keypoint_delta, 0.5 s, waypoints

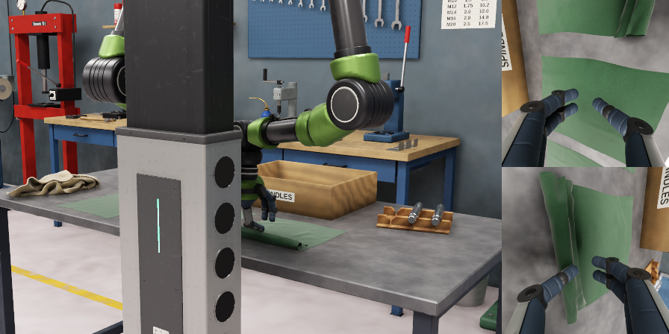R 34 408 1538, 34 82 46, 49 -57 66, 20, tips 0 -19 145, 12 18 146, -12 18 146. L -123 371 1707, 20 94 28, -57 34 -75, 20, tips 0 19 146, 12 -19 147, -12 -18 146. Base. Camera 458, 0 17 99, 100 0 0

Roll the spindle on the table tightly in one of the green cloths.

R507502509498503498502498504t500496501i500500500m500500500 L500500500503499504498502497t500501500i500500499m500500500 B500500500
